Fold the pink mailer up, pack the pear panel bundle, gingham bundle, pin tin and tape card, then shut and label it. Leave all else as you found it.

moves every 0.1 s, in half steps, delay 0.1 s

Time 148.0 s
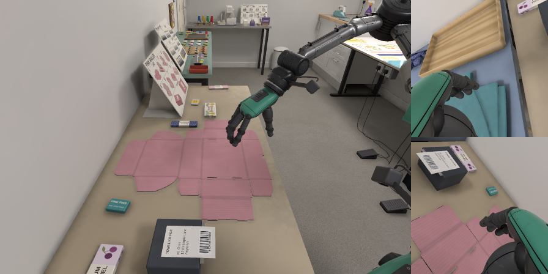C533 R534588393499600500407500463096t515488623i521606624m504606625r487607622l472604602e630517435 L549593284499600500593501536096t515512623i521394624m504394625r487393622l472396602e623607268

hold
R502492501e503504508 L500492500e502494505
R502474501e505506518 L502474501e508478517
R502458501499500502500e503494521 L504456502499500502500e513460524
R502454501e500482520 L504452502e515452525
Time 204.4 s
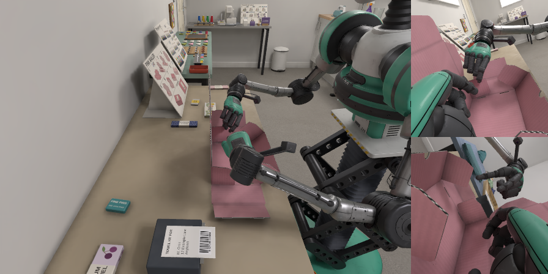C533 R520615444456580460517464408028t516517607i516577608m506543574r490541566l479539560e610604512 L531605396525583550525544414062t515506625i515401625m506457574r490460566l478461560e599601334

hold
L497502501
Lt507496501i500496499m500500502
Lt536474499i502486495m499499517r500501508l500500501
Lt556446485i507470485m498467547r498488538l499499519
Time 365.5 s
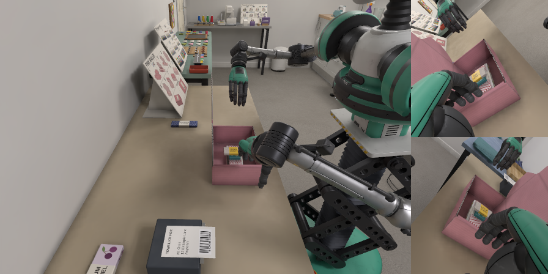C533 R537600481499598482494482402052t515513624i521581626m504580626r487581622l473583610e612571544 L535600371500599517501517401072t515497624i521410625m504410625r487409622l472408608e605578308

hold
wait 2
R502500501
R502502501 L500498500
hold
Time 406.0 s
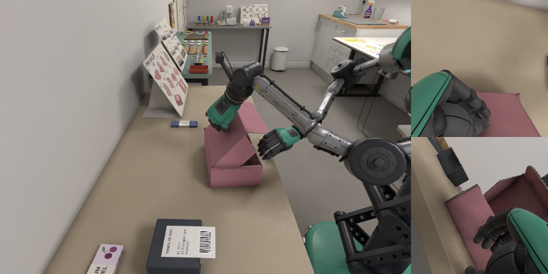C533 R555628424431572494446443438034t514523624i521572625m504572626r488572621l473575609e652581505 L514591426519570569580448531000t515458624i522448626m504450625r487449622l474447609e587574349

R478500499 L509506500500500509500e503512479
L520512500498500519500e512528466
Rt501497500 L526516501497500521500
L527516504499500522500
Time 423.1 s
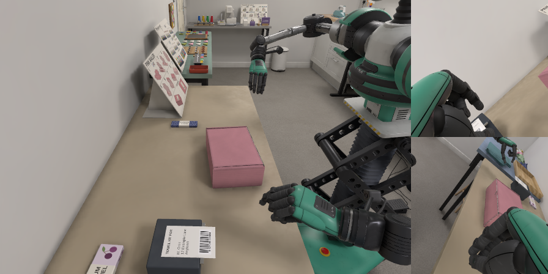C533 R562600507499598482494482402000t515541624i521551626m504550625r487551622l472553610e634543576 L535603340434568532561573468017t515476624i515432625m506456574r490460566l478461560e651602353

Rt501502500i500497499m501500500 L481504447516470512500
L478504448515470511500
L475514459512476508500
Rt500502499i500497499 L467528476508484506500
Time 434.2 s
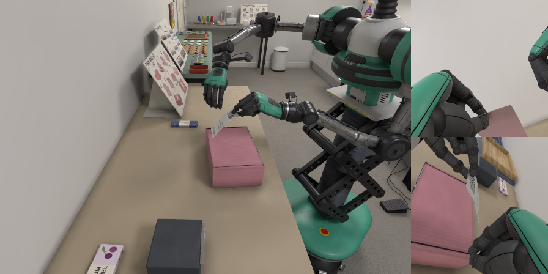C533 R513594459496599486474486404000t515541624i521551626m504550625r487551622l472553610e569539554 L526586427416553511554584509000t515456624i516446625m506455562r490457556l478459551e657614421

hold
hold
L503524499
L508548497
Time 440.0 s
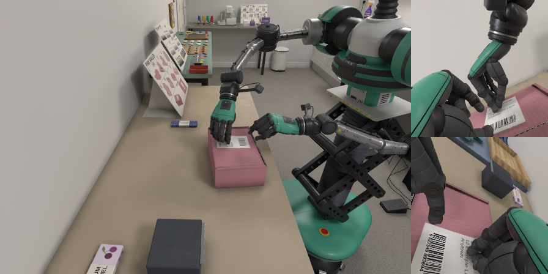C533 R518612426496599486473485405000t513543620i523549625m503548624r487551622l472553610e566548526 L543606425429569513570571510011t515471625i515435626m507457574r490460566l479461560e675612409

R507508503 L574470484498504499500
R517494501i500503501 L568474481495510496500
R534486498e497470512 L551484482492518494500
R548484501t501505499i499498499m500499500e498458519 L531492481489526490500
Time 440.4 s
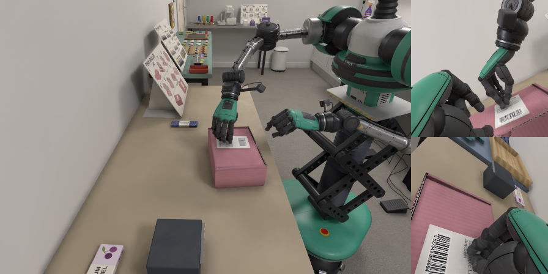C533 R521611426496599486473486405000t513541621i523551626m502551626r487551622l472553610e566546527 L557600421430570515572570505011t515471625i515435626m507457574r490460566l479461560e687607402

R557492505t503518493i498489495m501495497e499462522 L519496483487532490500
R559500506t503519493i498489495m501494497e500464518 L516496481487534490500
R550512506t502513495i498492497m501496498e501472507 L516498481487534490500
R531522504t501502500i498498500m501499500 L515498483485532489500
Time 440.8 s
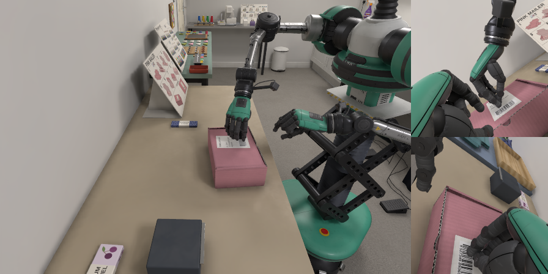C533 R533610426496599486474486405000t514548620i524548625m502550625r487551622l472553610e566538531 L562600418440577523575564481011t515471625i515435626m507457574r490460566l479461560e688590374

R514524502t500494502i499502500m501500500 L512498484487530490500
Ri499501500m501500500 L512500484489526490500
R504512502 L511500476489520490500
R499504502 L506498492491522491500
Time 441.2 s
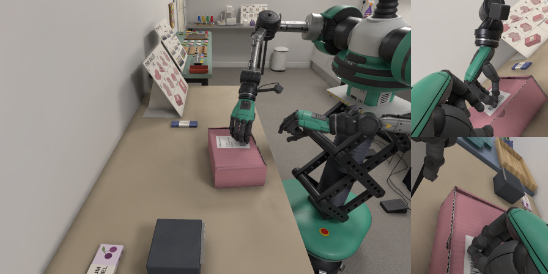C533 R535612427496599486473485405000t514545621i523551626m503550624r487551622l472553610e566536531 L566600414451583527573556461011t515471625i515435626m507457574r490460566l479461560e680558354

R488490501t500497501i500499500 L508498497491528491500
R470480499 L511498490487532490500e407324520
R447482495 L513496477485532491500e413342543
R435494493 L517500482485534489500e417376554
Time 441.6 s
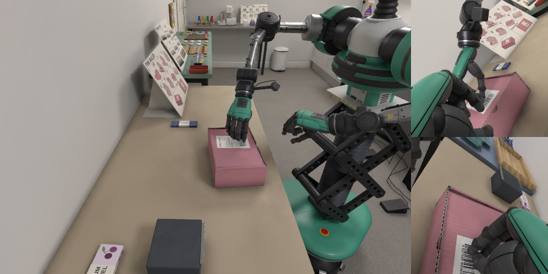C533 R531610426496599487473486405000t514544621i523551626m504550625r487551622l472553610e566537531 L568600411462588528566547442011t515471625i515435626m507457574r490460566l479461560e664523352

R430500494 L517500484485532489500
R441506494 L517500484486532487500
R464522496i499499500 L516500485486534487500e447450546
R483528499t500499501 L516500485485534489500e459468536
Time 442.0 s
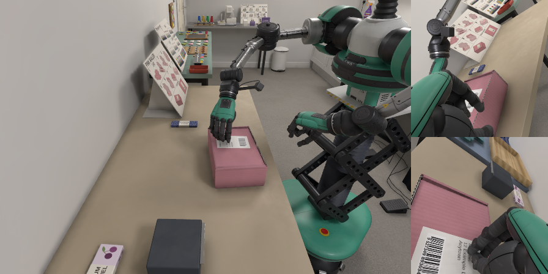C533 R517611425497599487474486405000t514543621i523551626m504550625r487551622l472553610e566546525 L573600407476593527553535423010t515471625i515435626m507457574r490460566l479461560e649502363

L516500485485532489500e468480527
R496516505502500501500i500499500 L514500484485532489500e472486522
Rt501509497i499494498m500499500 L512500484486534487500e474492519
Rt503521491i498487494m501495498 L509502486487528490500e480494515
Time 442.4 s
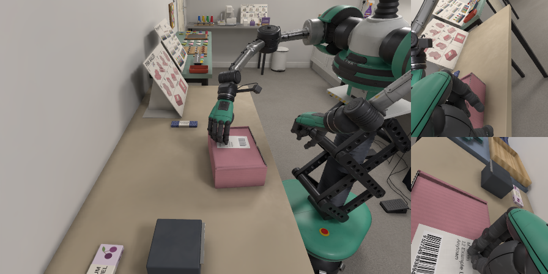C533 R516612425496599486474485405000t514543621i522550626m504548624r487551622l472553610e567549523 L577600404490597520535523409010t515471625i515435626m507457574r490460566l479461560e642496370

Rt504528485i497482491m501493496 L503502493494514495500
Rm501493497 L499500497499504497500
Rt504524487
Rt506524487
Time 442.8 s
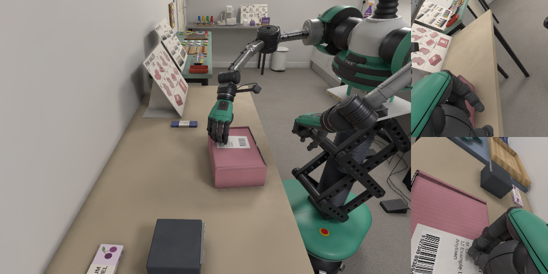C533 R516612425496599486474485405000t513548620i521549625m504549624r487551622l472553610e567549523 L578600402495598517526518405010t515471625i515435626m507457574r490460566l479461560e639496372

R500498504503498499500t505522489i498485492m500494497r500502500l500501500 Lt500504500i500496500
R500458504503492499500t503502499i500501499m500508501r499512501l498510502 Lt500510500i500491500
R503424512498488499500t501474504i501523502m499523502r500524501l499525501e494464522 Lt500514500i500486500
R516430541498486499500t501462504i500533501m500532501r500527500l500528500 Lt500516500i500485500
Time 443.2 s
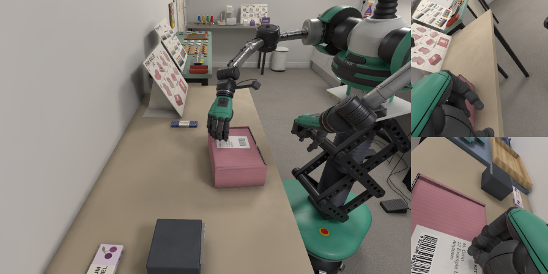C533 R516606426497599486477486404000t514549620i523552625m503553625r487557622l471559611e566548524 L578600402496598517526518405019t515477625i515429626m507457574r490460566l479461560e639496372

R531462570500486500500m500523501r501518499l501521498
R540486589498486499500t500478500i499516499m501515499r501510499l501512498 Lm500500501
R544498600498486499500r500507499l501506499
R544504605499486497500t500496500i499502499e523500606
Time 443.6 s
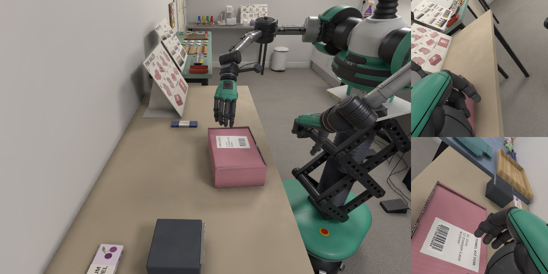C533 R523599441498599485487485402057t515511624i522583626m504582626r488581622l472585609e566542540 L578600402496598517526518405039t515490625i515416626m507457574r490460566l479461560e639496372

R544502603501486498500
R544502603501486498500r500501500
R544504603499486497500
R544504603499484497500
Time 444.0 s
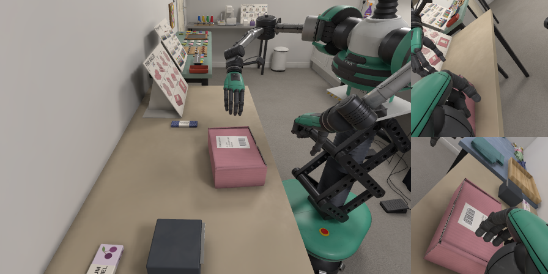C533 R532599463499599484497484401061t515509624i521584625m504585625r487585621l472587609e573543562 L578600402496598517526518405039t515491625i515416626m507457575r490460566l479461560e639496372

R546504604501484498500e553502580
R544502603501486498500e559498576
R544502603499486497500e562500569
R544502603499486497500
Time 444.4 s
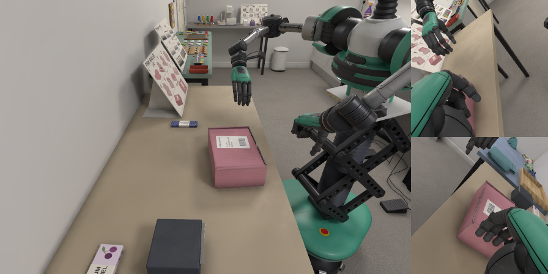C533 R541599484500599483508483402061t515509624i521585625m504585625r487585622l472587609e584544580 L578600402496598517526518405039t515491625i515416626m507457575r490460566l479461560e639496372

R544504603501486498500
R544502603501484498500
R537502586499486497500
R522502548
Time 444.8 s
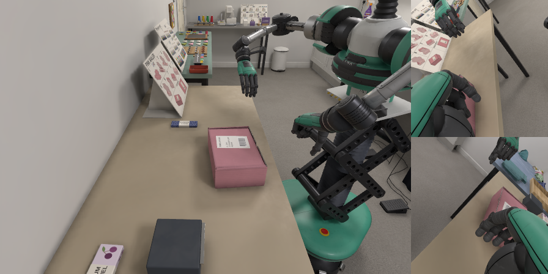C533 R551600506502598483518483403061t515509624i521585625m504585625r487585622l472587609e599544593 L578600402496598517526518405039t515491625i515416626m507457575r490460566l479461560e639496372

hold
hold
hold
hold
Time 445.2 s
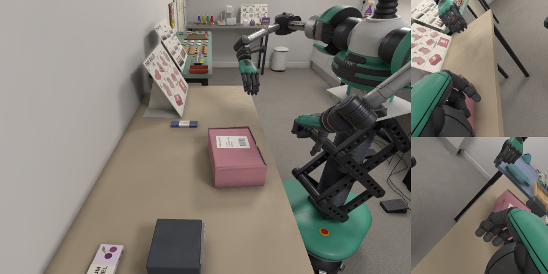C533 R552600509504598483520482404061t515509624i521585625m504585625r487585622l472587609e604544595 L578600402496598517526518405039t515491625i515416626m507457575r490460566l479461560e639496372

hold
L504498502
hold
hold
hold
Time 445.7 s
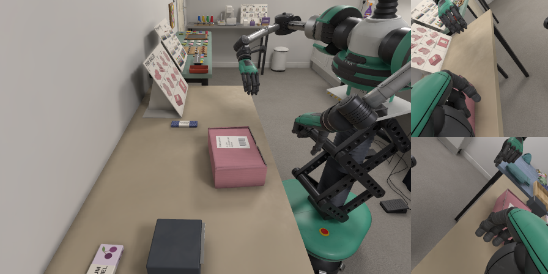C533 R553600509504598483520482404061t515509624i521585625m504585625r487585622l472587609e604544595 L578600402495598517526518405039t515491625i515416626m507457575r490460566l479461560e639495372

hold
hold
hold
hold
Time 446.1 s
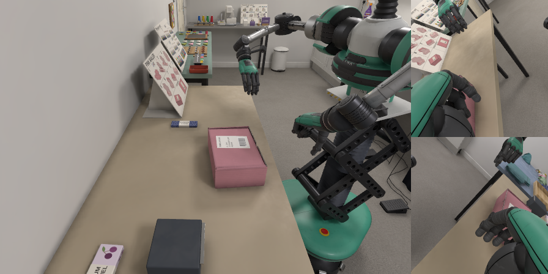C533 R553600509504598483520482404061t515509624i521585625m504585625r487585622l472587609e604544595 L578600402496598517526518405039t515491625i515416626m507457575r490460566l479461560e639496372

hold
hold
